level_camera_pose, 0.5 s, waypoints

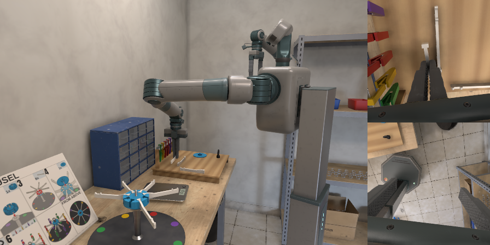R 469 23 1648, 0 100 0, 63 0 78, 128. L -47 474 1386, -1 100 0, 97 1 -24, 5. Base. Camera 571, 0 19 98, 100 0 0
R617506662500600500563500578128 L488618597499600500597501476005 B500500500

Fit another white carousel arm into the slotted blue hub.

L484608544500600500596500527000
